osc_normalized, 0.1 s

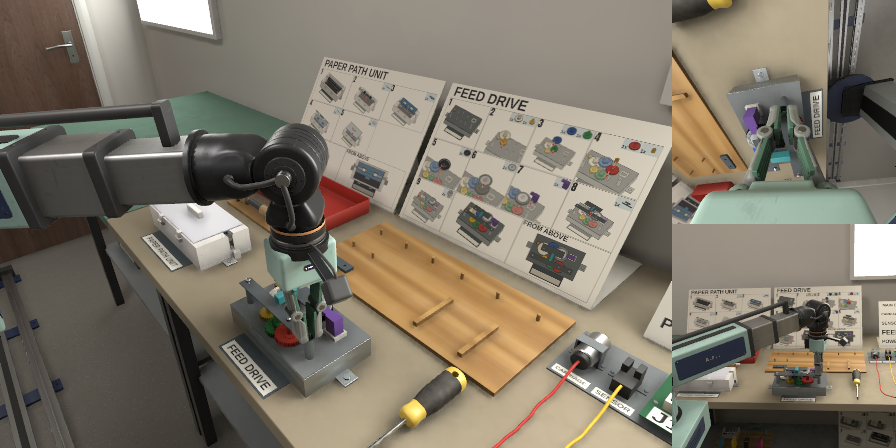R 458 -450 91, 0 0 -100, -99 16 0, 8. Base. Camera 203 -847 512, 54 68 -50, 77 -63 -4

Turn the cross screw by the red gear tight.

[0.000, 0.000, 0.000, 0.000, 0.000, -0.320, 0.99, 0.000, 0.000, 0.000]
